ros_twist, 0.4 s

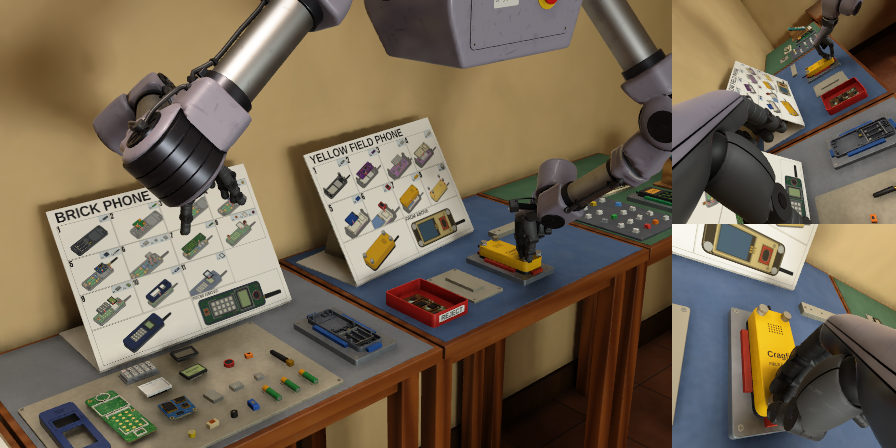R 188 -393 57, 0 0 -100, 85 -53 0, 5, tips 14 35 124, 21 57 126, 5 54 125, -12 43 56, -28 40 51. L 319 281 289, 0 -17 -99, -18 97 -17, 96, tips 15 12 123, 26 -105 124, 5 -106 125, -16 -106 122, -40 -102 103. Base. Camera -832 924 767, 73 -58 -36, -63 -78 -3

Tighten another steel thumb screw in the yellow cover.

right_twist: {linear: {x: -0.001, y: -0.004, z: -0.001}, angular: {x: 0.01, y: 0.00, z: -2.02}}
right_gripper: {position: 0.000}
right_thumb: {thumb_x: 0.000, thumb_y: 0.000, thumb_z: 0.000}
right_index: {index_x: 0.000, index_y: 0.000, index_z: 0.000}
right_middle: {middle_x: 0.000, middle_y: 0.000, middle_z: 0.000}
right_ring: {ring_x: 0.000, ring_y: 0.000, ring_z: 0.000}
right_little: {little_x: 0.000, little_y: 0.000, little_z: 0.000}
left_twist: {linear: {x: 0.000, y: 0.000, z: 0.000}, angular: {x: 0.00, y: 0.00, z: 0.00}}
left_gripper: {position: 0.096}
left_thumb: {thumb_x: 0.000, thumb_y: 0.000, thumb_z: 0.000}
left_index: {index_x: 0.000, index_y: 0.000, index_z: 0.000}
left_middle: {middle_x: 0.000, middle_y: 0.000, middle_z: 0.000}
left_ring: {ring_x: 0.000, ring_y: 0.000, ring_z: 0.000}
left_little: {little_x: 0.000, little_y: 0.000, little_z: 0.000}
cmd_vel: {linear: {x: 0.000, y: 0.000}, angular: {z: 0.000}}
